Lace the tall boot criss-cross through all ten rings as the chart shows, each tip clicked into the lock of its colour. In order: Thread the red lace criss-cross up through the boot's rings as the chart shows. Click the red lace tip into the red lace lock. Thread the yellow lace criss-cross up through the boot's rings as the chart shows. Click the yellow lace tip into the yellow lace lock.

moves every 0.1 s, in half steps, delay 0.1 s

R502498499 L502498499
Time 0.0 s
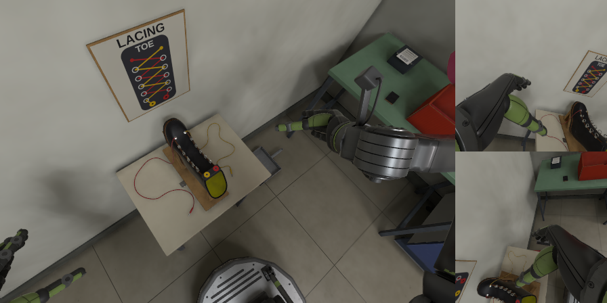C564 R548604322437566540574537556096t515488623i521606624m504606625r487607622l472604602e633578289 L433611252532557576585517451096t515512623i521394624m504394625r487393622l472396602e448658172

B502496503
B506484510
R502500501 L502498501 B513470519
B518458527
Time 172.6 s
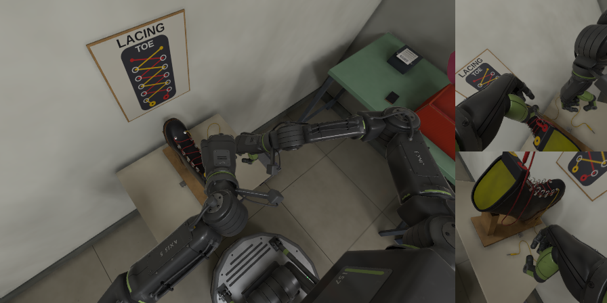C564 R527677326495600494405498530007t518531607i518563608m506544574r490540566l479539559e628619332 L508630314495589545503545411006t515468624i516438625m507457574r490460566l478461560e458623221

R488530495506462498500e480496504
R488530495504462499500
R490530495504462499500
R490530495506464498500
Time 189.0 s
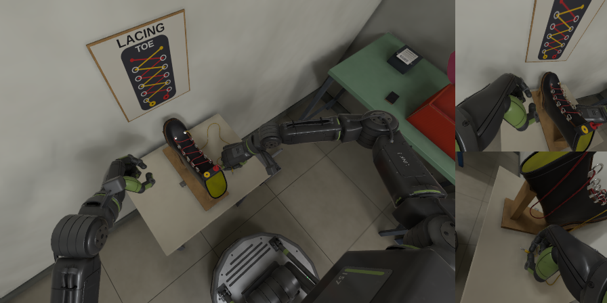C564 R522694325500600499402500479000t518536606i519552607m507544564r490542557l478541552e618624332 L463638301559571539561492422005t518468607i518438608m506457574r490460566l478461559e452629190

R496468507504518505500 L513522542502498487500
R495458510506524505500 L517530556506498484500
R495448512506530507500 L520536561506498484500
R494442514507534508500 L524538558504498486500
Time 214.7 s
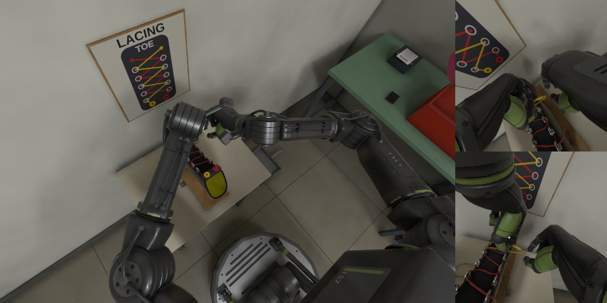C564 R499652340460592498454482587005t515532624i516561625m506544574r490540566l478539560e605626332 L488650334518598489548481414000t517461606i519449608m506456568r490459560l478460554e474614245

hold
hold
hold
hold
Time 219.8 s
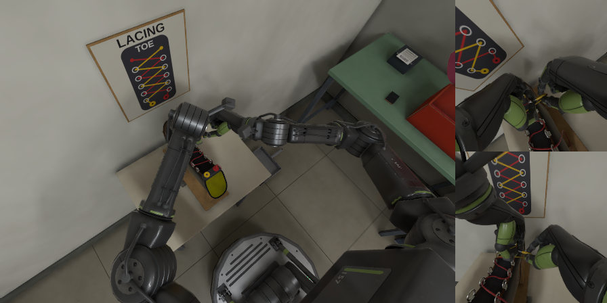C564 R497650337434574484457482589000t515539625i516556626m506544568r490541561l479540555e615635329 L488651334517598489548482414005t517467606i518438608m506457574r490460566l478461559e474615245

R500520500493488525500e530522489 L490500474500488521500
R500524500492486530500e530532483 L498504471500482527500
R501524498494486529500e525536480 L503504474500482527500
R503520491497490526500e518536478 L504502480499484523500
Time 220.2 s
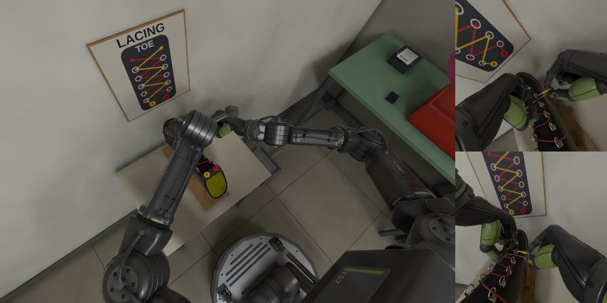C564 R496654338425560474454479586000t515539625i516556626m506544568r490541561l479540555e621639327 L486652329504599490558489419005t517467606i518438608m506457574r490460566l478461559e471614243

R504514486500494521500 L504500484499488519500
R503508482502498514500 L503500489500492513500
R504504484503500510500
R503500489
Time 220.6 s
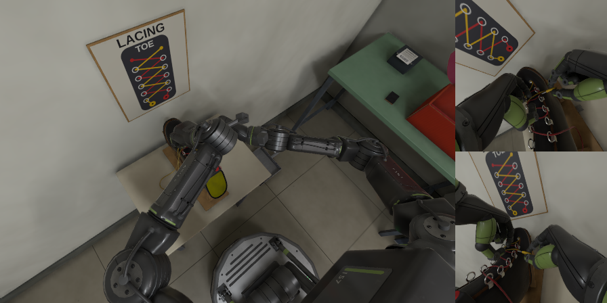C564 R497657335418548470453472584000t515539625i516556626m506544568r490541561l479540555e624647322 L486652326491599490566498425005t517467606i518438608m506457574r490460566l478461559e472613244

R502500493502502501500 L499498496
hold
hold
R499496498
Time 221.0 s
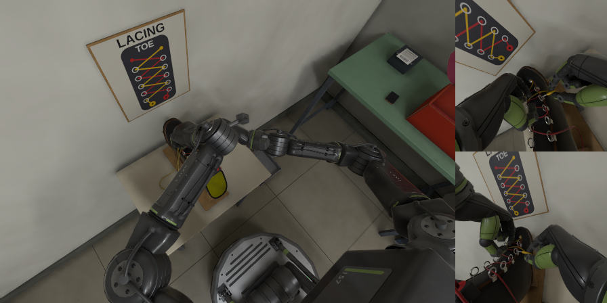C564 R498658334416547471454470584000t515539625i516556626m506544568r490541561l479540555e625650320 L486652326491599489566498425005t517467606i518438608m506457574r490460566l478461559e472613244

hold
R499496496 L502500499501500502500
R496496495 L502502499
R493494490 L504504501502500501500
R490490486 L505508503503502503500
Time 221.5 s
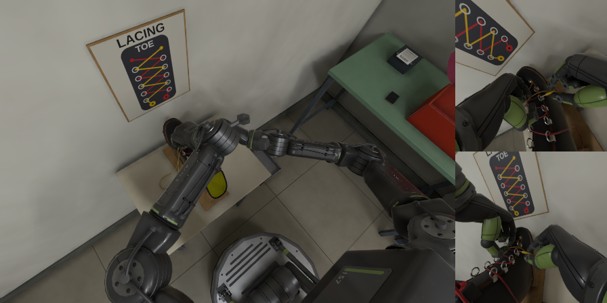C564 R497658334416547471454470584000t515539625i516556626m506544568r490541561l479540555e624650320 L486653326490599490566499425005t517467606i518438608m506457574r490460566l478461559e473613244

R487488483 L506508505503502503500
R485488484 L505506503502502501500
R488492487
R493494492
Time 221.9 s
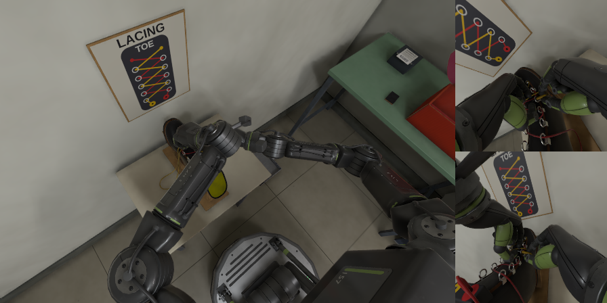C564 R495656331416547471455470584000t515539625i516556626m506544568r490541561l479540555e621651319 L487655327488599492565501424005t517467606i518438608m506457574r490460566l478461559e473615245

hold
Rt500505498i500494498
hold
hold
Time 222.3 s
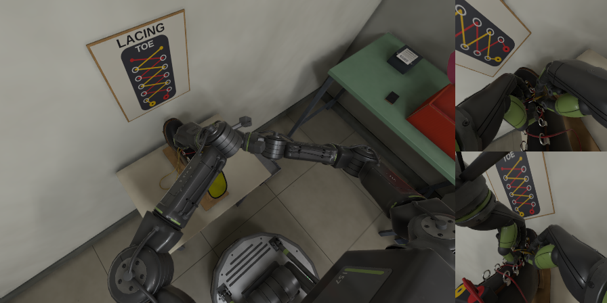C564 R494655330416547471455470584000t515539625i516556626m506544568r490541561l479540555e621651319 L487655327488599492565501424005t517467606i518438608m506457574r490460566l478461559e473615244

Lt500496500i500505500
R499498498
Lt500496500i501505500
Li501505500
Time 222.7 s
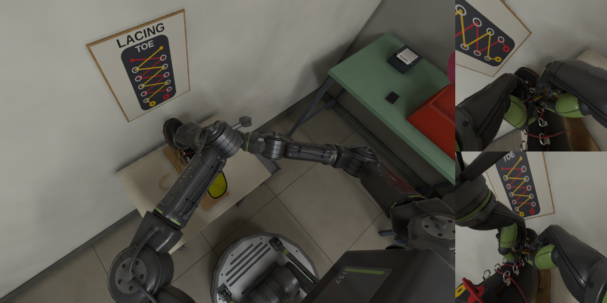C564 R494655330416547471455470584000t515539624i516556626m506544568r490541561l479540555e621651319 L487655327488599492565501424000t517465606i518442608m506457574r490460566l478461559e473615244

Li501505499
Lt500504500i500505499
Lt500504500i500505499
hold
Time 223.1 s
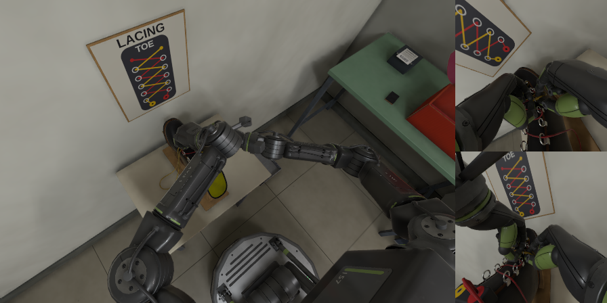C564 R494655330416547471454470584000t515539624i516556626m506544568r490541561l479540555e621651319 L487655327488599492565501424000t517463606i519447608m506457574r490460566l478461559e473615244

Li500502500
Lt500497499i500502499m500500499
Lt501495499i501503498m500500497r500500497l501499498
hold
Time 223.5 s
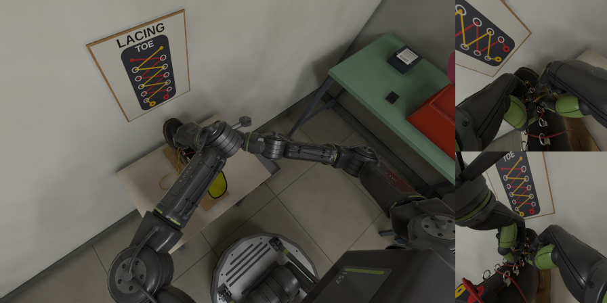C564 R494655330416547471454470584000t514539624i516556626m506544568r490541561l479540555e621651319 L487655327488599492565501424000t517466606i519449608m507457574r490460566l478461559e473615244

Lm500500497r500500497l501500497
Rt500503499i500498499 Lm500500497r500500497l500500498
Rt500501500i500501500 Li500504498m500500497l500500498
Rt500498500i500503500 Lt500498499m500500497r500499498l500499498
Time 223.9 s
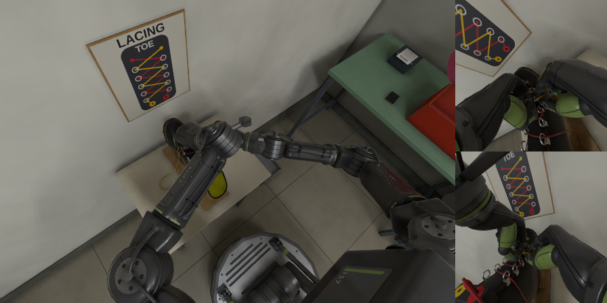C564 R494655330416547471454470584000t514539624i516555625m506544568r490541561l479540555e621651319 L487655327488599492565501424000t518463606i520449608m507457570r490460562l479461556e473615244

Rt500496500i499504500 Lr500499498
Rt500495500i499505500 Lt500497499i501504497m500499498l500499498
Ri499503500 Lt500498499i501503498r500499499l500500499
Rt501495500 Lm500499500
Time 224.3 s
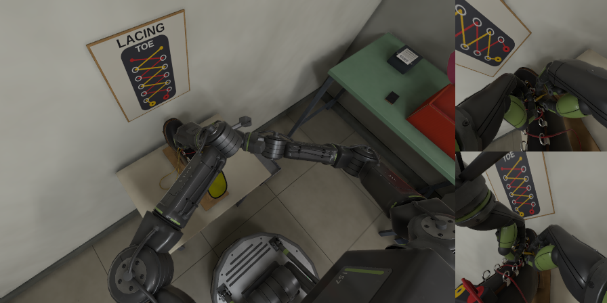C564 R494655330416547471455470584000t514537624i516559625m506544568r490541561l479540555e621651319 L487655327489599492565501424000t518463606i519450608m507457567r490459560l478460554e473615244

Rt500495500 Lm500500501r500500501l501500501
Rt500495501
hold
Rt500496501 Lt500497499
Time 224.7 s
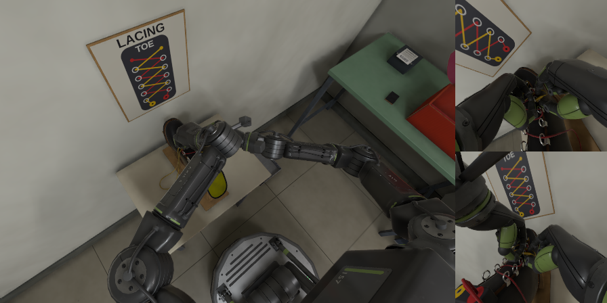C564 R494655330416547471455470584003t515534623i515561625m506544568r490541561l479540555e621651319 L487655327489599492565501424000t518463606i520450608m507456568r490459560l479460554e473615244

Rt500495501 Lm500500499r500500499l500500499
Lt500496498i500504497m500500498r500499498
L499496496i500505497m500500497l500499498
L494496495t500497498i501504497r500499498
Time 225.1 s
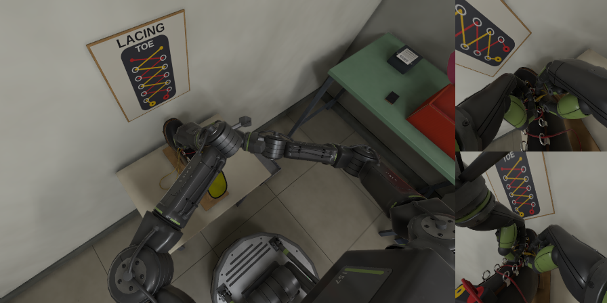C564 R494655330416547471455470584003t515534624i515561625m506544568r490541561l479540555e621651319 L487655327489599492565501424000t518463606i519450608m507456566r490458559l479459554e473615244

Rt499495502 L491494492t500498499i501503498m499500500r500500499
R499498496 L488490487500502500500r500500501l500501501
R499494498 L485488486499504498500m500500502r500501502
R501488498 L487488485502506493500
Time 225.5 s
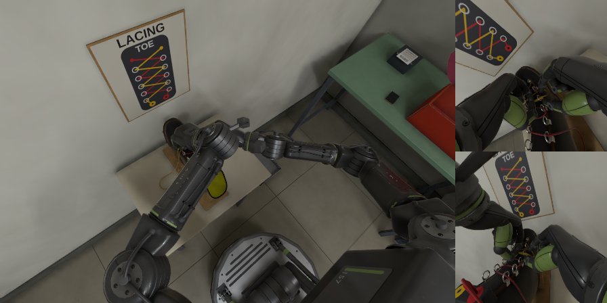C564 R494655330416547471455470584004t515534625i515561625m506544568r490541561l479540555e621651319 L485654326488599492564501423000t518463606i520450608m506456566r490458559l478459553e472614243

R502480499t499495501 L491488484508504485500
R502474501499500496500t500497500 L495490483515504479500
R502474501497500490500t501499500m500500501r500500501 L497490484519502473500
R501476498493496485500t502501499 L497490484519500471500
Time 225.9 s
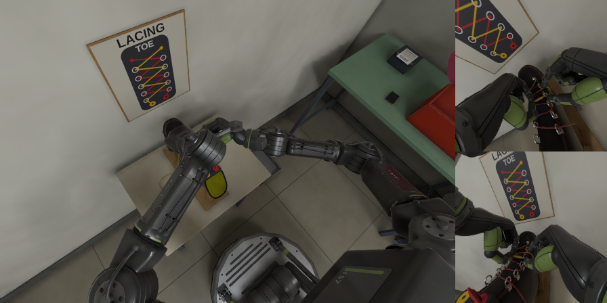C564 R494651331417548471454471584008t513529625i515561625m506544568r490541561l479540555e621649321 L484652323500600499562499421000t518464606i520450608m506456567r490459560l478460554e466616237

R499482496489494478500t501503499m500500502l500500501 L500492485517500474500
R497486497488494472500m500500502r500500502l500500502 L502494491513502481500
R495490497486494467500m500500502 L500496494509502487500
R494490495485492465500m500500502r500499503l500500502e467430529 L499498496504500493500
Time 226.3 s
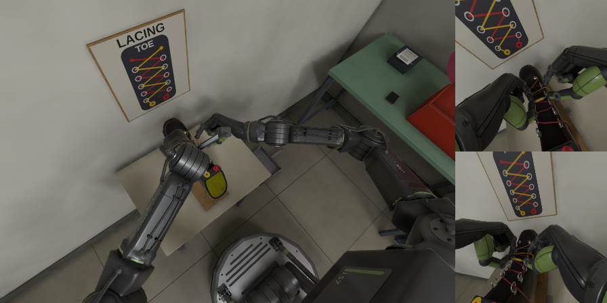C564 R494649330428559464447487584006t515531624i515561625m507544570r490541563l478540557e619637328 L485651321517598510561498421000t518464606i520450608m506456567r490459560l478460554e462621228

R492492494485492465500m500500502r500500502l500500502e461436522
R494492493483492465500m500500502r500500502
R493492492484492467500
R494492493484492467500m500500502l500499501
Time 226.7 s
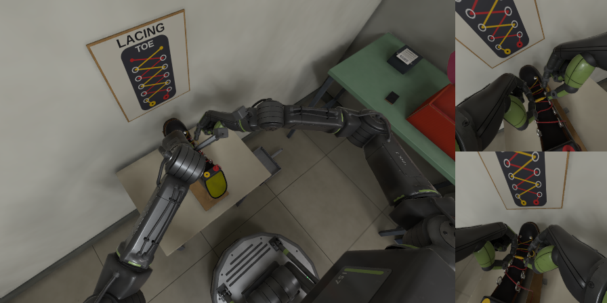C564 R494648329447570452442511580006t515532624i515561625m507544573r490541565l478540559e611624333 L485651321519597511561497421000t518464606i520450608m506456567r490459560l478460554e461622227

R491492492486492467500 L501496498
R493492492487492471500l501499501
R496494493489494478500
R497496497493496485500
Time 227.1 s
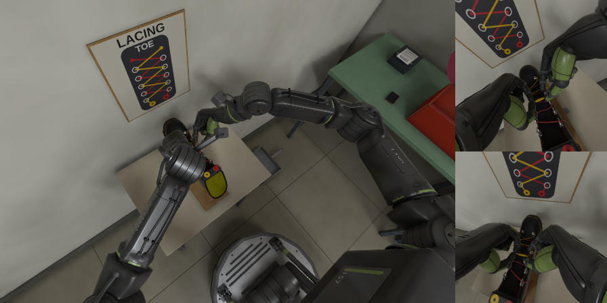C564 R493647327467574442442533575006t515532624i515561625m507544574r490541566l479539560e600617333 L485651321519598511561497421000t518464606i520450608m506456567r490459560l478460554e461622227

R498496499497498490500
hold
R501498498
hold
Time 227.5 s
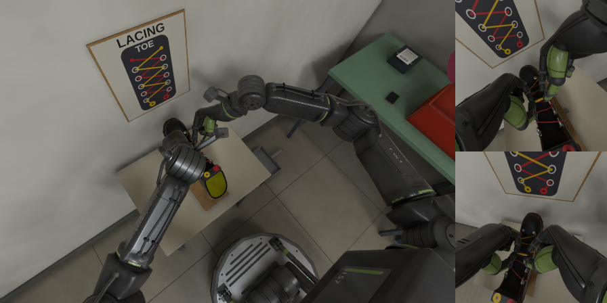C564 R492647327472575440443538573006t515532624i515561625m507544574r490541566l479539560e596615332 L485651321519598511561497421000t518464606i520450608m506456567r490459560l478460554e461622227

hold
hold
R499502498495498506500
R499504498491498511500
R499510496484496517500
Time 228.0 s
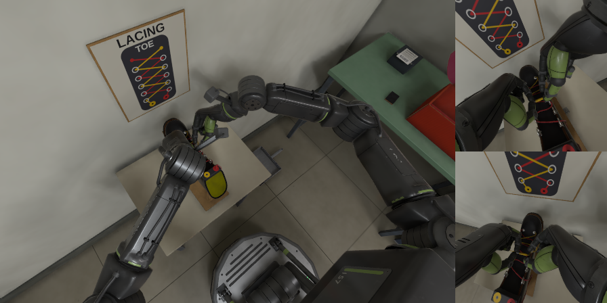C564 R492647327472574439442538572006t515532624i515561625m507544574r490541566l479539560e597616332 L485651321519598511561497421000t518464606i520450608m506456567r490459560l478460554e461622227

R498512494478496525500
R499514496475496528500
R499514496476496530500
R498514494479496527500
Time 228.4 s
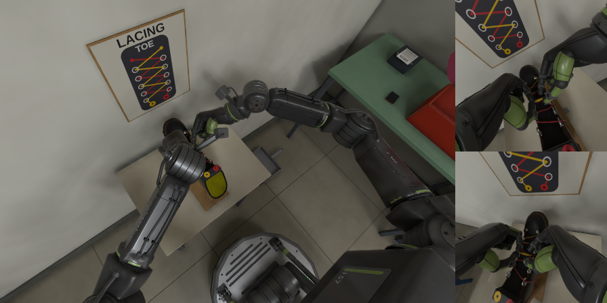C564 R491650326463558428434538565006t515532624i515561625m507544574r490541566l479539560e601625331 L485651321519598511561497421000t518464606i520450608m506456567r490459560l478460554e461622227

R498512494484496522500e509536489
R499508496489498512500i500502500
R499506498493500504500
Ri499505501
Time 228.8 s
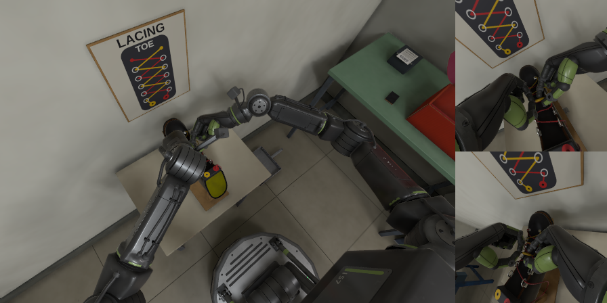C564 R491651325456542421427534559004t515532624i516558625m507544574r490541566l479539560e604633329 L485650321519598511561497421000t518464606i520450608m506456567r490459560l478460554e461622227

hold
Ri498507502
Ri498507502
Ri498508501
hold
Ri499508501 L500500500
hold
Ri498509502
